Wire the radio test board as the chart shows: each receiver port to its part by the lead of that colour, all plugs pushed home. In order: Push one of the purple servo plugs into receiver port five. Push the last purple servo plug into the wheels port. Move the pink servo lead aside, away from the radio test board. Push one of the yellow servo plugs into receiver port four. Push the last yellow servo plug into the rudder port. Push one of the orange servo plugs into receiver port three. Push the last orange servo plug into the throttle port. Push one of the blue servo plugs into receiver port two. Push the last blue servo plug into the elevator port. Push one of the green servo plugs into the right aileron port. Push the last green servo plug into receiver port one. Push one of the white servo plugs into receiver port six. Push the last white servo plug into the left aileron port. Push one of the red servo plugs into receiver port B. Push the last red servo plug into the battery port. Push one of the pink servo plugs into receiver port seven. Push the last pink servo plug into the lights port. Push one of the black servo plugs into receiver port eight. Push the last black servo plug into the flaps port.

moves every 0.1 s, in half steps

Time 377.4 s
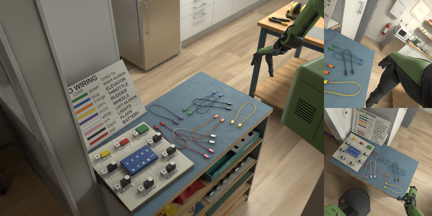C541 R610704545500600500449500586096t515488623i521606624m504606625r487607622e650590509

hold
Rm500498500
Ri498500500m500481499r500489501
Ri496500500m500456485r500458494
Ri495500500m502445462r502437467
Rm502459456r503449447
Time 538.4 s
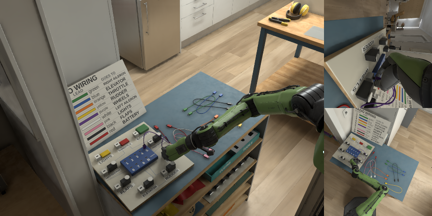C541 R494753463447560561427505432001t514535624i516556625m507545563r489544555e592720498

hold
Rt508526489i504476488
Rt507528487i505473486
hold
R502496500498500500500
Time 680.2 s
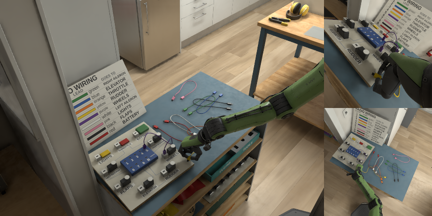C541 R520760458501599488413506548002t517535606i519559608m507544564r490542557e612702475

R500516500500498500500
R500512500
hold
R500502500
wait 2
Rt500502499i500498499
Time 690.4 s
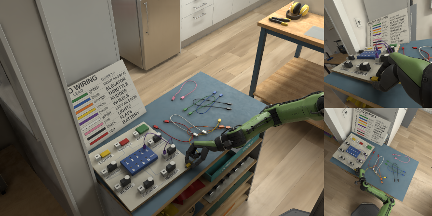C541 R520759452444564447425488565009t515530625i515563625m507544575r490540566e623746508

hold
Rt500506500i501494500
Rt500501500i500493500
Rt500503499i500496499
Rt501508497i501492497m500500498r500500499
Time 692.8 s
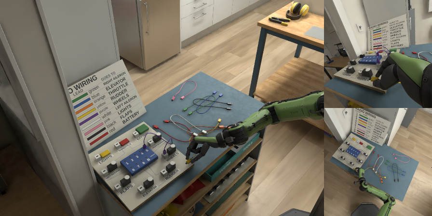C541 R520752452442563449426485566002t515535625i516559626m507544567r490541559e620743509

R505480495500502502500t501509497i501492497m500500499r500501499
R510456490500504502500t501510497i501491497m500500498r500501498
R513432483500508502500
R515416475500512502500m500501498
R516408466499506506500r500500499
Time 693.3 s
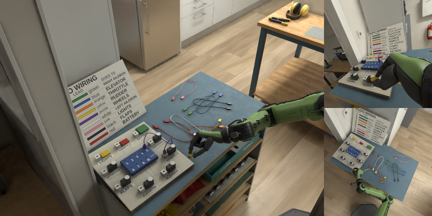C541 R523737448437562453431484570001t515536624i516559625m507545564r490542557e616744505

R515406460498496513500t502512496i502489496m500501498r500501499
R512406457500490518500t502510497i502490497
R512408455498488519500t501509497i501491497
R510418455498488519500
R507430462497490515500
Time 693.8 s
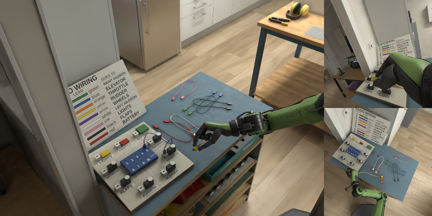C541 R526714437433551446428474565002t515536624i516559625m507545563r490543557e607746495

R504458477498494509500
hold
hold
hold
R500500500
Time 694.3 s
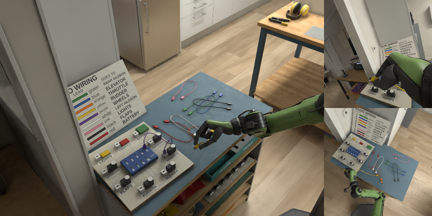C541 R526710435433549445428473564002t515535624i516559625m507545563r490543557e604747491

hold
hold
hold
hold
hold
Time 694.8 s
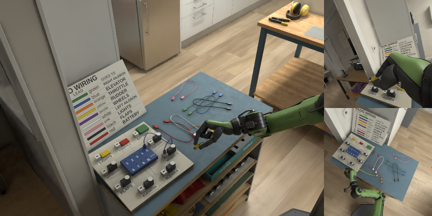C541 R526710435433549445428473564002t515535624i516559625m507545563r490543557e605747491

hold
hold
hold
hold
hold
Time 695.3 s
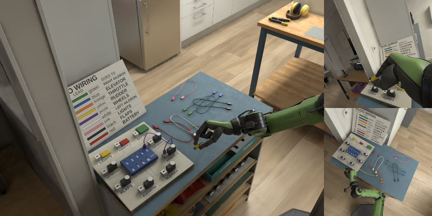C541 R526710435433549445428473564002t515535624i516559625m507545563r490543557e605747491

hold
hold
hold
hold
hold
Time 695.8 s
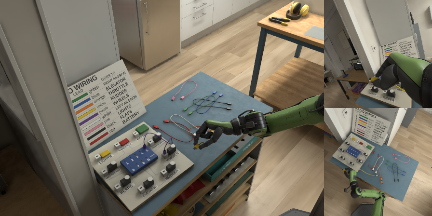C541 R526710435433549445428473564002t515535624i516559625m507545563r490543557e605747491

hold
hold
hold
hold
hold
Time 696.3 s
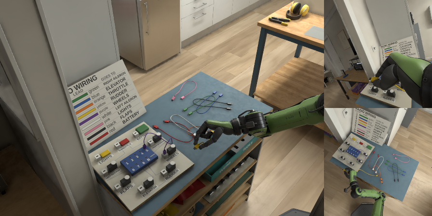C541 R526710435433549445428473564002t515535624i516559625m507545563r490543557e605747491

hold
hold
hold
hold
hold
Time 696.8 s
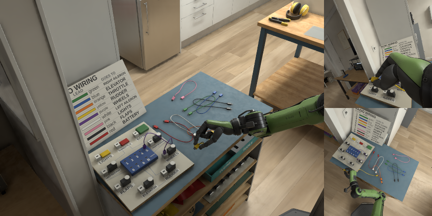C541 R526710435433549445428473564002t515535624i516559625m507545563r490543557e605747491

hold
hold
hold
Rt502509498i501492498
hold
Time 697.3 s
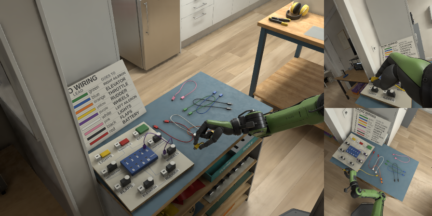C541 R526710435433549445428473564002t515536624i516559626m507545563r490543557e605747491

hold
hold
hold
B501500500
B510500497
B525500494
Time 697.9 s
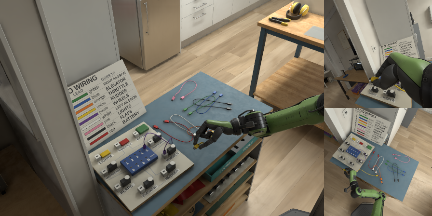C541 R526710435433549445428473564002t515536625i516559626m507545563r490543557e604747491

R495502497500500500500 B541500490
B552500488
R493504497 B557499485
B557499485
B551499487
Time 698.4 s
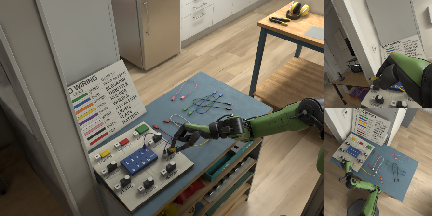C541 R505710432430549448431473567002t515536625i516559626m507545563r490543557e584746484

B539500491
B523500494
hold
hold
hold
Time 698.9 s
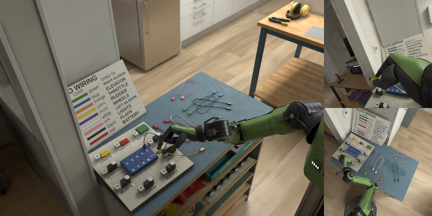C541 R493710431429549449432473569002t515536625i516559626m507545563r490543557e575746481

hold
hold
hold
hold
R494512520507498505500
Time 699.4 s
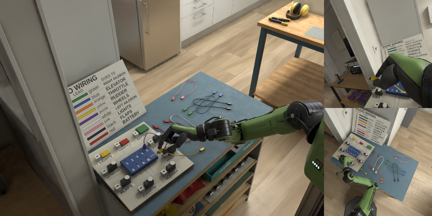C541 R493710431429549449432473569002t515536625i516559626m507545563r490543557e575746481

R483526538516494509500
R481530547527490511500t501509497i502489497
R484522542531486510500i502490497
R488518531534484508500
R488516525536484505500i501491497
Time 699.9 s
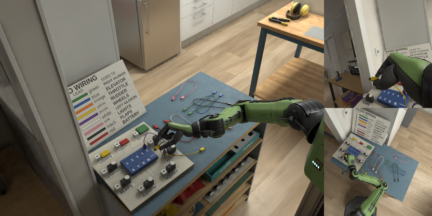C541 R489716441430554454429454554002t515536625i516559626m507545563r490543557e583731504

R488516525535484503500
R489516527533484502500
R488514525535484501500
R488514523535484499500
R488514521535484499500
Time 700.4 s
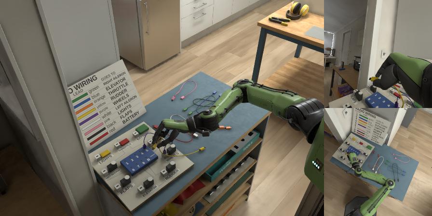C541 R486721447434566463425440526002t515536624i516559626m507545563r490543557e584711516

R488514523534484497500
R490512520536484497500
R489512518536484497500t501510497i502490497
R489514518536486495500t501509497i502491497
R487514519536488495500
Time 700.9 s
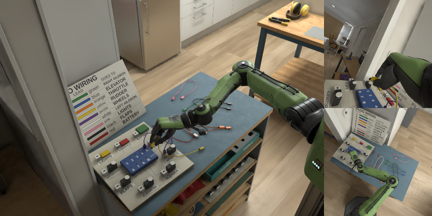C541 R484725453441577477421438496002t515536624i516559626m507545563r490543557e581689519

R487514517535486493500i501491497
R487514517535486493500
R487514515535488493500t501510497i501490497
R489518514536488495500t501509497i501491497
R486518513536488495500t501510497
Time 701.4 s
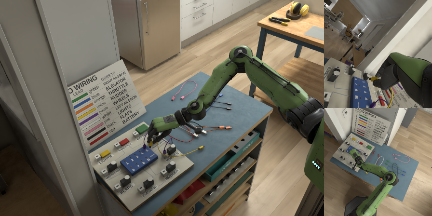C541 R481729458446584496421448469002t515535624i516559626m507545563r490543556e575670514

R484520511535488493500t501509497
R483520509537490493500t501510497
R483522509538490495500t501509497
R483524509538488495500
R482526510536488495500
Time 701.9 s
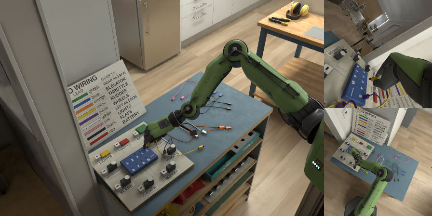C541 R477735462450585519423466446002t515535624i516559626m507545563r490543556e566657503

R481528508536490495500
R479530506536490497500
R477534507538490497500
R475538509536490497500
R473538509528494497500
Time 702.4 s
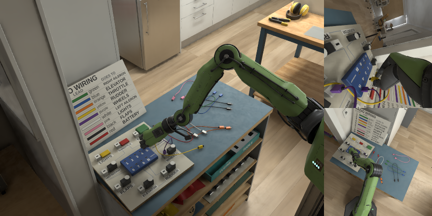C541 R472742465450578539427487433002t515535624i516559626m507545563r490543556e554653488

R474536511520498496500
R483524507
R494510503504500499500
hold
hold
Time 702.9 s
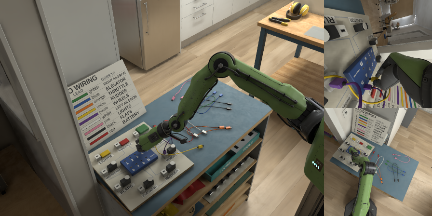C541 R467747467451574547428497431002t515535624i516559626m507545563r490543556e549654481

hold
hold
hold
hold
hold
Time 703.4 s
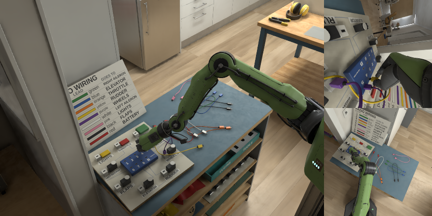C541 R468747467451574547428497431002t515535624i516559626m507545563r490543557e549654481

hold
hold
hold
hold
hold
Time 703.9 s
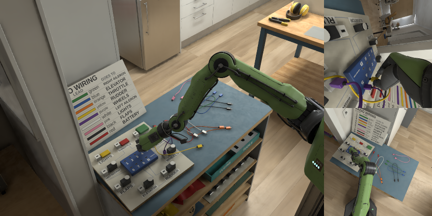C541 R468747467451574547428497431002t515535624i516559626m507545563r490543556e549654481

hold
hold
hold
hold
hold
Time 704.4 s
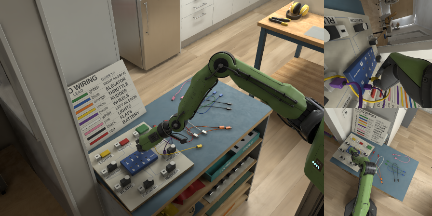C541 R468747467451574547428497431002t515535624i516559626m507545563r490543556e549654481

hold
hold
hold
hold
R500500498
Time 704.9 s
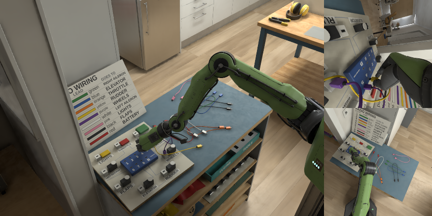C541 R468747467451574547428497431002t515535624i516559626m507545563r490543556e549654481

R500502498
R498504498
R498504498502500498500
R498504498
R498504498
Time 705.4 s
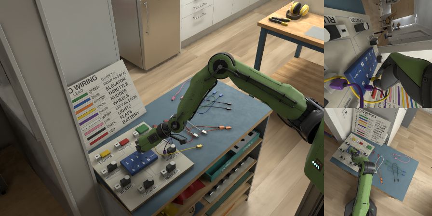C541 R467748467452574547428498430002t515535624i516559626m507545563r490543556e549654480

R498502500
R496502501
Rt500509498
R498504500
R500504500502500500500
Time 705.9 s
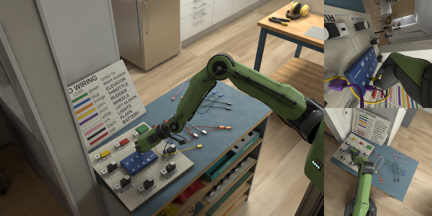C541 R466749467452574548428498431002t514535625i516559626m507545563r490543557e548655479

R500504500
hold
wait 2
R500502500
R502504500
hold
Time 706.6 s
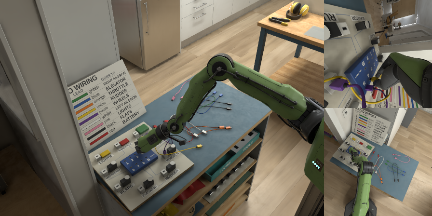C541 R466750467452573548428499431002t514535625i516559626m507545563r490543556e547655478

Rt502510497i501490497
Rt503512496i502488496
Rt503514495i502487495r500500499
R500502500t503515495i503485494
Rt503516494i503483493
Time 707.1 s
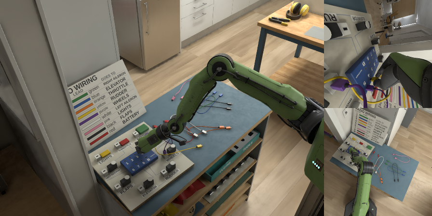C541 R467750467452573549428499431001t514536624i516559625m507545563r490543556e547655478

Rt504521492i504479491
R500506502t504529487i505471486
R498508502t505530486i505470485
R500512502502500498500
R501516504
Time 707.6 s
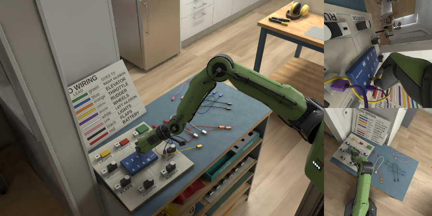C541 R466750467453573549428499431000t513537624i516558625m507545563r490543556e547656477

R503518504500502498500
R503518504500502498500
R502516502
hold
hold
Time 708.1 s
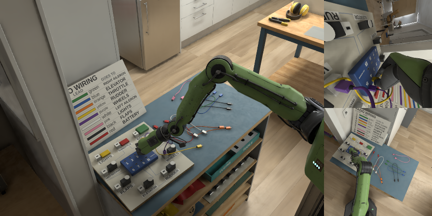C541 R467752467453573550427500432000t513538624i516559625m507545563r490543556e546656476

hold
R498502500500500500500
Rt507528487
hold
hold
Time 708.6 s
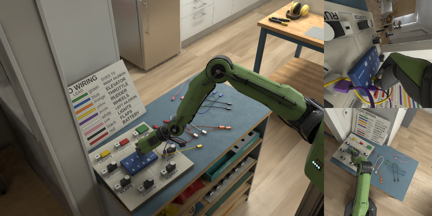C541 R467752467453573550427499432000t514537624i516559625m507545563r490543556e546656476

hold
R500500500
hold
hold
hold
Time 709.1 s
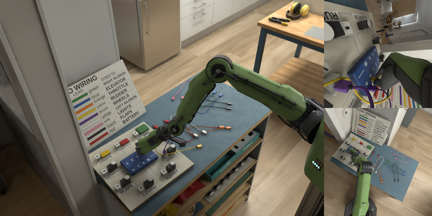C541 R467751467453573549427499432000t515537624i516558625m507545563r490543556e546656477

R500500500500500500500
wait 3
Rt505526489i505472487
Rt502512496i502487495
Rt500499500i500501500
Rt500498500i500502500
Rt500498500i500503500
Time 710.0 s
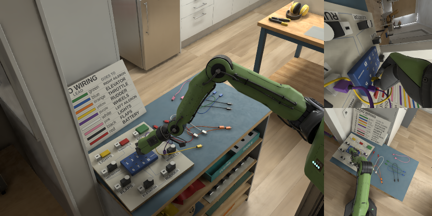C541 R467751467453573549427499432003t515535624i516561626m507545563r490543556e546656477

Rt500498500
hold
R502498500i500499500
R504492499500498500500t501498500i500499500
R507478497498496502500t501497500
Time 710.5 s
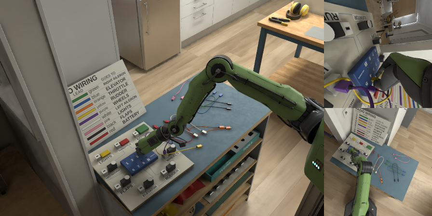C541 R467751467453573549427499431004t515535624i516562626m507545563r490543556e547656477

R510462490497496505500
R515450485495494507500m500500501r500499501
R521444480494492509500m500498504r500498505
R517458482m500497506r500497506
R509480492499498504500m500499505r500498507
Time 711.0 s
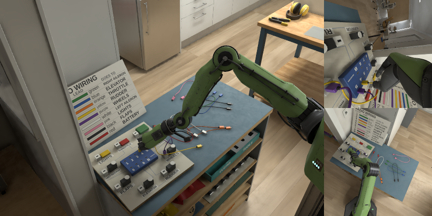C541 R470740463446572544431492428005t515532624i516561626m507543566r490541560e554651485

Rr500499505
R498500498500500500500t500500501m499500502r500500504
Rm499500502
Ri499500500
R502500500t500498501i499504501
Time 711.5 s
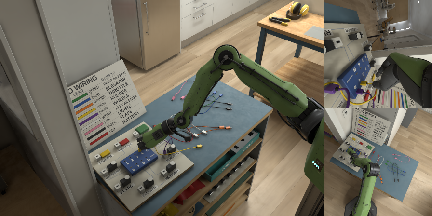C541 R470739463446571544431492428006t515532625i516562626m506543570r490540566e554651485

Rt499487502i498516502m500500502
Rt500471501i499531501
Rt500463498i499535498m500500502
Rt501468496i501528496m500500502
hold
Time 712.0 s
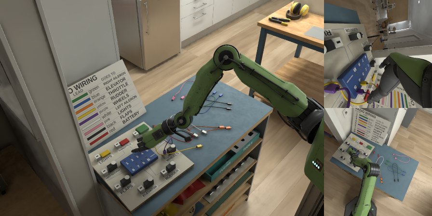C541 R471739463446572544431492428066t515492624i515603625m506543573r490540566e554651485

hold
hold
hold
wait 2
B500500497
B500500486
